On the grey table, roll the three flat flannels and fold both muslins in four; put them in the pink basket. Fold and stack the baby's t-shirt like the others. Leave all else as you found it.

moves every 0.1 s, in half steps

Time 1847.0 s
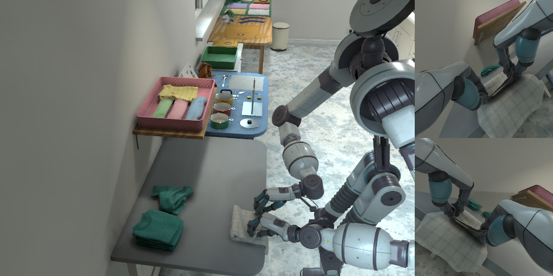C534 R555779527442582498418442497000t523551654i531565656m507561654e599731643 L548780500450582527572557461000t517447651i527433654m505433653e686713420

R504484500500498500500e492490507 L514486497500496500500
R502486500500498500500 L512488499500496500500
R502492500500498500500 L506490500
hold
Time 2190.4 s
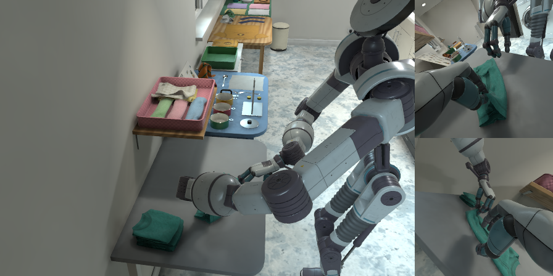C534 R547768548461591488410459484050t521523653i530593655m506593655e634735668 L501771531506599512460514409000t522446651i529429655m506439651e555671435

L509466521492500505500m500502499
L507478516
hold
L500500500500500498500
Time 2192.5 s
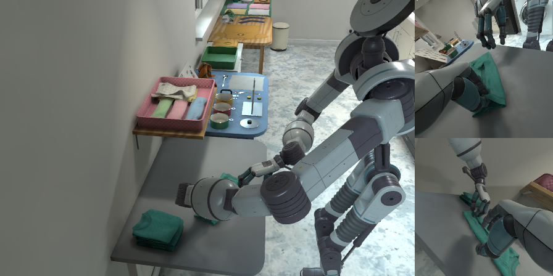C534 R547768548461591488410459484050t521523653i530593655m506593655e634735668 L499780527505599510460511409006t522455653i529429655m506429654e555674436

L498502494t500504500i500496500m500495500
L498500496t500500499i500498500m500497500
L498500496498500500500t500503499i500495500m500495500
L498500494496500500500t500501500i500499500m500499500
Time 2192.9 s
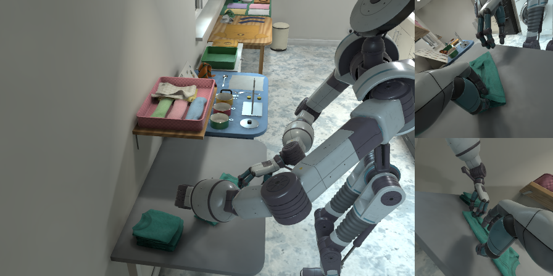C534 R547768548461591488410459484050t521523653i530593655m506593655e634735668 L498780526505599510460511409013t522459653i530425654m506425654e555674436

L498500494496500502500t500504500i500496500m500496500
L498498496494500502500i500498500m500498500
L498498496490500505500t500506500i500495500m500495500
L498496498486500507500t500502500i500498500m500498500
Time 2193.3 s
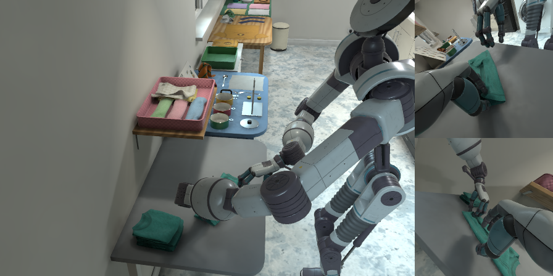C534 R547768548461591488410459484050t521523653i530593655m506593655e634735668 L498780525503600505460506409021t521463653i530421654m506421654e554672436

L500494500482500507500t500504500i500496500m500496500
L502492502480500507500t500502500i500498500m500498500e482462507
L500490504477500512500t500505500i500495500m500495500
L500490506475500512500t500507500i500493500m500493500
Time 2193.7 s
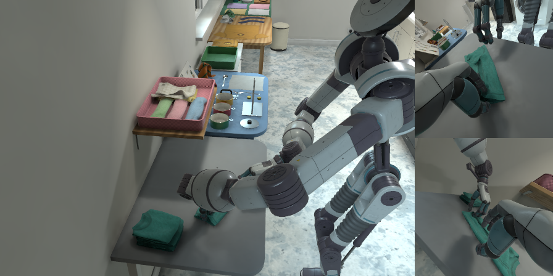C534 R547768548461591488410459484050t521523653i530593655m506593655e634735668 L498779524496600492460491409029t521467653i530417654m506417654e551665437

L502494506480500507500t500510500i500490500m500490500
hold
hold
hold
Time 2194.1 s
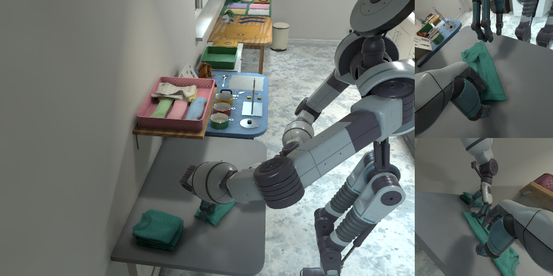C534 R547768548461591488410459484050t521523653i530593655m506593655e634735668 L498778524493598483460482410048t521476653i530407654m506407654e549662439

hold
hold
R500500498 L500502502498500500500
R500500494 L500502502496500502500
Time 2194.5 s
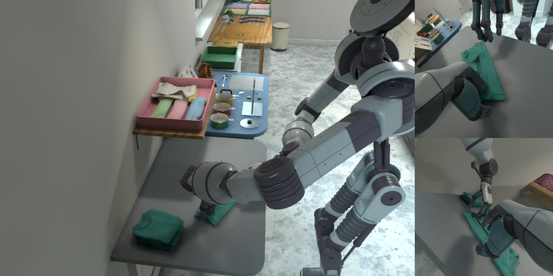C534 R547768548461591488410459484050t521523653i530593655m506593655e634735668 L498778524493598483460481410049t521477653i530407654m506407654e549662439

R499500490500498500500 L500504502
R499498490500496500500 L502502498
R499498490e486496501 L505502490500498500500
R499498492500498498500e486498499 L507500481500494500500
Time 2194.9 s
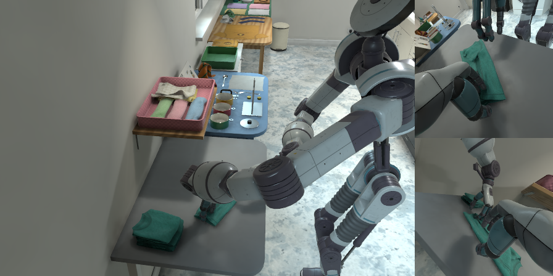C534 R547768546461591487410459482050t521523653i530593655m506593655e632735667 L498778524492598481461480410049t521477653i530407654m506407654e549662439

R499500492500498498500 L508500475500492500500
R501500490500496498500 L510502473500490500500
R501498490 L510500471500490500500
R501498492500498500500 L510500471500490500500
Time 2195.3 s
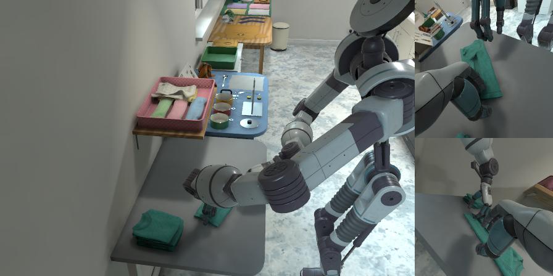C534 R547767544462592486410460481050t521523653i530593655m506593655e630735666 L500779519493598481467480408049t521477653i530407654m506407654e552661434

R499500492500498500500 L510500471500490500500e514490477
R499498490500496500500 L512500469500490500500e516488477
R499498490 L512498469500492500500e518490475
R499498490500498500500 L512500469500492500500e518494475
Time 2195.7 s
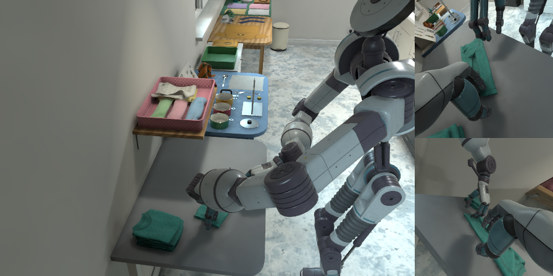C534 R546767542462592485411460479050t521523653i530593655m506593655e629735666 L502778513495598480473480406049t521477653i530407654m506407654e556659429

R501500490500498500500 L512502467500490500500
R499498492500496500500 L510500467500490500500
R499498492 L510498467500490500500
R499500492 L512500467500490498500
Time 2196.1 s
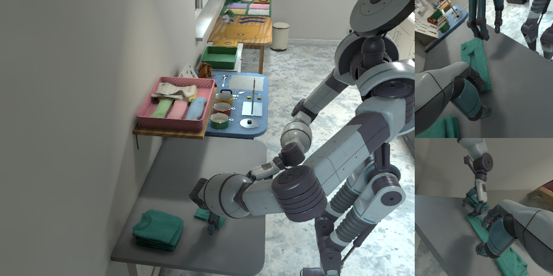C534 R547767540463592485411460477050t521523653i530593655m506593655e628735665 L505779506496598480480480404049t521477653i530407654m506407654e560658423

R499498490500498500500 L514500465500492500500
R499498492502496500500 L514500465500492500500
R499498492 L514500465500492500500
R499500492500498498500 L510500467500490500500e521490479
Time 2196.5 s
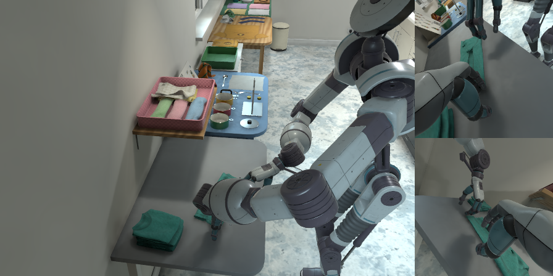C534 R546767539463592485412461475050t521523653i530593655m506593655e627735664 L507778499497598480486480403049t521477653i530407654m506407654e565657418

R499500490500498498500 L512500465500492500500e521488479
R499498490500496500500 L512500465500492500500
R501498490 L514500465500492500500
R499498492500498500500 L512500465500492500500
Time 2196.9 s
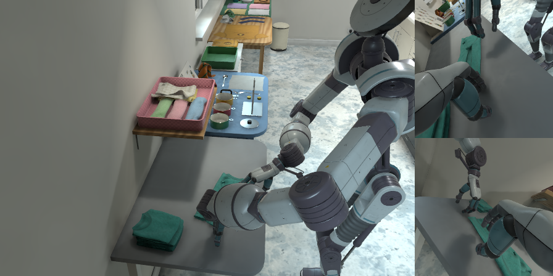C534 R546767537464592484412461473050t521523653i530593655m506593655e626735663 L510779492499598480492480402049t521477653i530407654m506407654e570655413

R499498492500498500500 L510498465500492500500
R499500492500496498500 L512500465500494500500
R499500492 L512500465500494500500
R499498492500498500500 L512500465500494500500
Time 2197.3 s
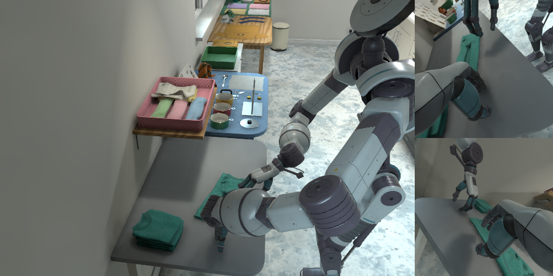C534 R546766535465592483412462472050t521523653i530593655m506593655e625735662 L512778485499598480496480402049t521477653i530407654m506407654e575654409

R499498492500498500500 L512500467500494500500
R499500490500496500500 L512500467500494498500e519490485
R499500492 L512500467500494498500e517490485
R499500492500498500500e488498499 L510500467500494500500e521492485
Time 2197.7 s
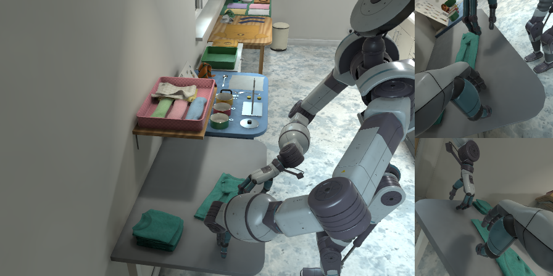C534 R546766533465592483413462470050t521523653i530593655m506593655e624735661 L514778478501598480501480402049t521477653i530407654m506407654e579653405

R501500492500498500500e488496499 L512502467500494500500
R499496490500496500500e490496497 L508498469
R501500490e496500494 L510500469500496500500
R499498492500498498500 L510502469500496500500
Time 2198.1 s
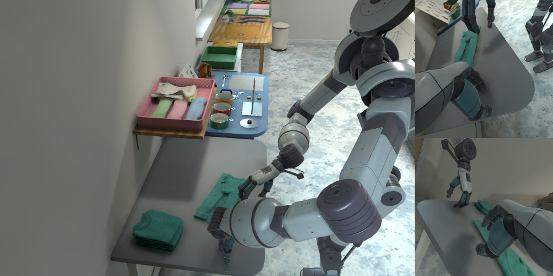C534 R547766531466592482413462468050t521523653i530593655m506593655e622735661 L517778472501598480504480402049t521477653i530407654m506407654e584652402

R497496492500498500500 L508498471500496500500
R499498490500496500500 L510502471500496500500
R499500490 L510500473500496500500
R499498490500498500500 L508500473500496500500
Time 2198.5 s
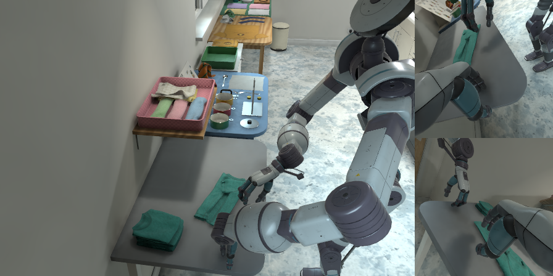C534 R546766529466592482414462467050t521523653i530593655m506593655e621735660 L519778466502598480507480402049t521477653i530407654m506407654e588651400

R499500492500498498500 L508500475
R499500492 L506500478498498500500
R500500496500498500500 L503500486
L500500494500498500500
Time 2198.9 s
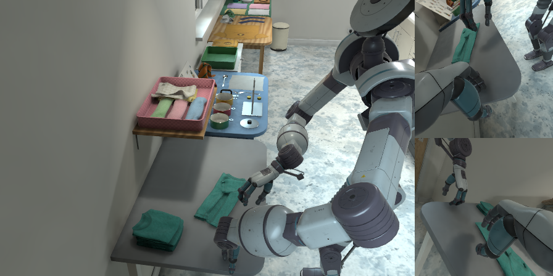C534 R546765528467593481414463465050t521523653i530593655m506593655e620735659 L520778461502598480508480402049t521477653i530407654m506407654e591651398

L500500500
hold
L498498504500502500500
L490490523500508500500
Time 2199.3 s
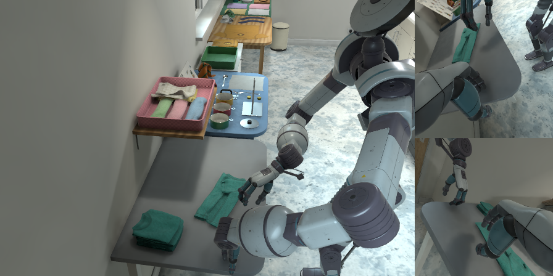C534 R546765528467593481414462465050t521523653i530593655m506593655e620735659 L520778462502598480509480402049t521477653i530407654m506407654e591651398

L479482548502514500500
R500500500 L474478562502518500500e456500525
L474480562502518498500
L472478562502518500500
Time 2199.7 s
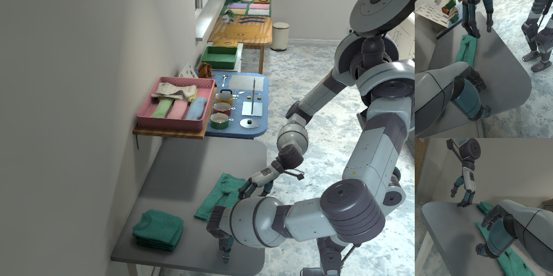C534 R546766528467593481414462465050t521523653i530593655m506593655e620735659 L515774472500598481498481402049t521477653i530407654m506407654e583651402

L474476560502518500500
L476480562502518500500
L476486562502518500500
L476490564502516500500e453504539
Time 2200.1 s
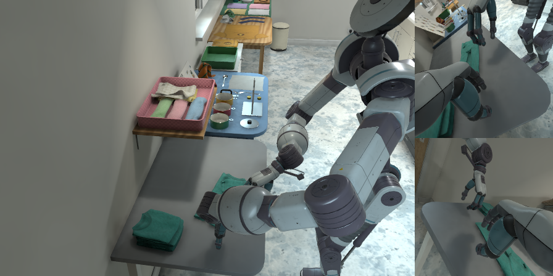C534 R546765528467593481414462465050t521523653i530593655m506593655e620735659 L510770485497598483485482403049t521477653i530407654m506407654e575653408

L478496566500514500500e451502541
L478500566500512500500e453506543
L482506565500512498500e455514543
L480502565500512500500e457512543
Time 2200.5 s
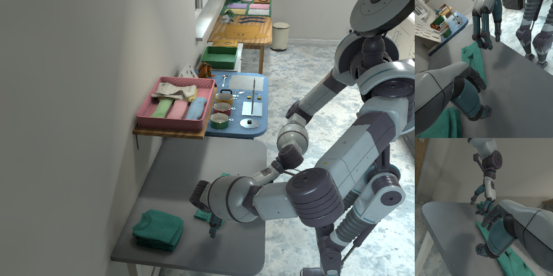C534 R546765528467593481414462465050t521523653i530593655m506593655e620735659 L506770498497599483476483405049t521477653i530407654m506407654e566654417

L480506565500512500500e457510545
L480506565500512500500e459512547
L481504567500512500500e461510549
L483506567500510502500e461512549
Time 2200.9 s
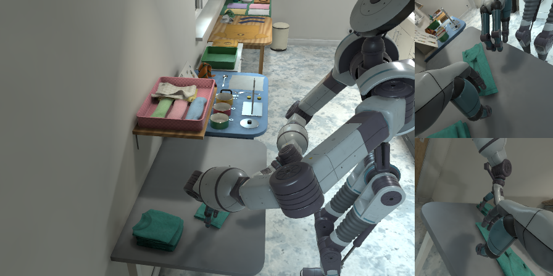C534 R546765528467593481414462465050t521523653i530593655m506593655e620735659 L502771511495598483468483407049t521477653i530407654m506407654e557656427

L484506563500510502500e465510547
L489504539
hold
hold
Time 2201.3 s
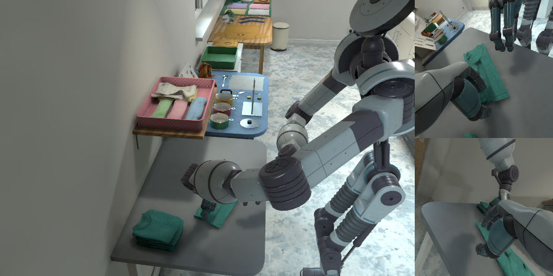C534 R546765528467593481414462465050t521523653i530593655m506593655e620735659 L499772520494598483464482409049t521477653i530407654m506407654e552658433

hold
hold
hold
R491502519500510496500t500497500i500503500m500503500 L505502510502506498500t500504500i500497500m500497500
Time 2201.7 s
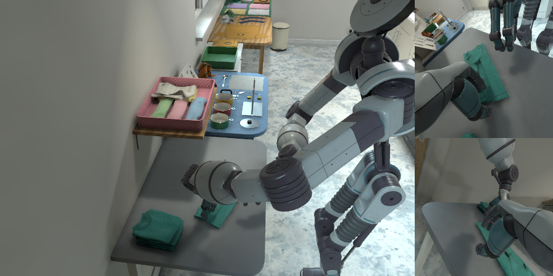C534 R546765528467593481414462465050t521523653i530593655m506593655e620735659 L499772520494598484464482408049t521477653i530407654m506407654e552658433

R484504535501520492500t500493500i500506500m500506500 L509502515504512496500t500507500i500493500m500493500
R481506545501526488500t500490500i500509500m500509500e508504497 L511504519506516496500t500510500i500490500m500490500
R479506546501526488500t501492500i500508500m500508500e504502498 L511504517504514498500t500511500i500489500m500490500
R477506546501526490500e506504496 L511506519504514498500t500511500i500489500m500490500
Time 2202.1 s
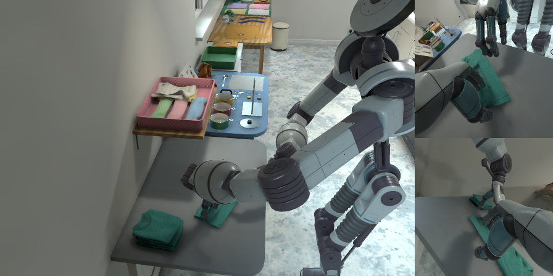C534 R543767536471595486407469479068t521514653i530602655m506602655e621736659 L501772523495599487455486412070t521487653i530397655m506397654e551660435

R479508544501526490500t500498500e508506493 L511504519504514496500m500493500
R479506544501526490500t500499500 L511504517504514496500
R479506544501526490500 L509502517504514498500m500498500
R481508543503526490500 L511506519506514498500
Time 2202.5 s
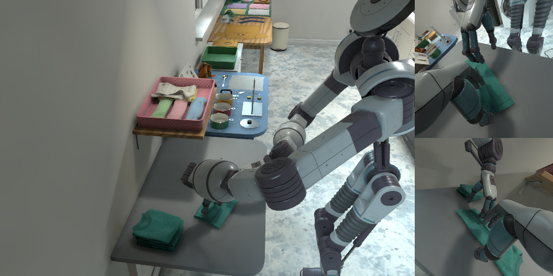C534 R539768545477597491403476496072t521512653i530604655m506604655e623737658 L504773527496599490446489416084t521494653i530390655m506390654e550662438

R479508546503526490500 L511504519506514496500
R479506546503526490500e495504492 L511504517504514496500
R477506546501526490500e493502492 L509504517504514496500
R479506544501526488500e493502490 L511504519504514498500
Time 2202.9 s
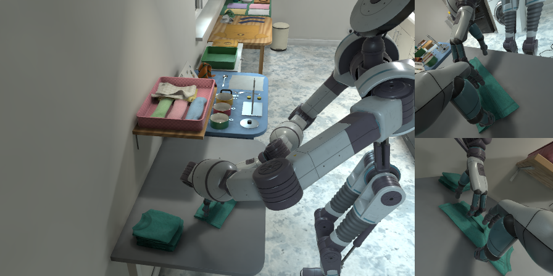C534 R535770555483598496402483514072t521512653i530604655m506604655e623738656 L506774531497600494438494422084t521494653i530390655m506389654e549665441

R479506544501526488500 L511504519504514498500
R479506546503526490500 L511504519504514498500
R479508546503524490500 L511506517504514496500
R477506546501526490500 L509504519504514496500e489506521
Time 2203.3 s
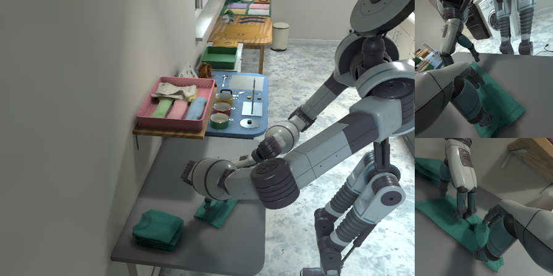C534 R531771564490600499405491531072t521512653i530604655m506604655e623738654 L508775535499600497430497428084t521494653i530390655m506389654e547667444

R477506546501526490500 L509502519504514496500e489504521
R479508546501526490500 L511504519504514496500e491506521
R479506542501524490500 L509504517504514498500
R488504527502516494500
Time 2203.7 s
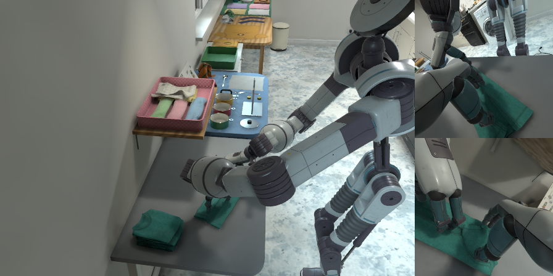C534 R526773574497600500412498548072t521512653i530604655m506604655e621739651 L510776539501600500423501436084t521494653i530390655m506389654e545668448

L502502504
R500500502502500500500
hold
hold
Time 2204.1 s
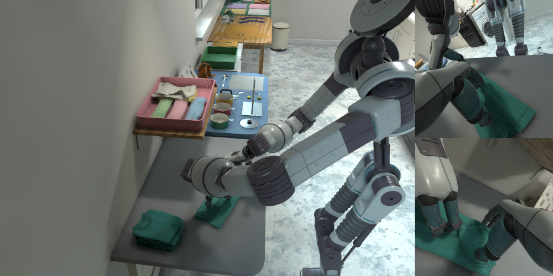C534 R526773575499600501413499550072t521512653i530604655m506604655e621739651 L511776539501600500423501437085t521494653i530390655m506389654e545668449

R500508500 L500508500
R500518500 L500514500
R500524498 L500518500
R500522498e500500502 L500516500
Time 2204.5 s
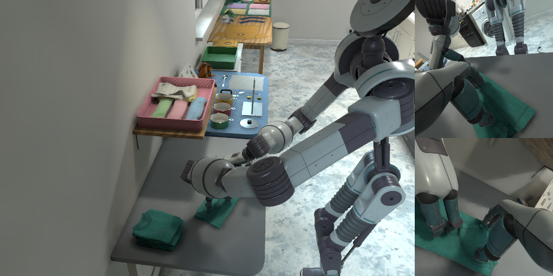C534 R526776575499600501413499550072t521512653i530604655m506604655e622739651 L511778539501600500423501437085t521494653i530390655m506389654e545670450

R500520500 L500516500
R500520502 L500518500
R500518500 L500514500
R500514500 L500512500
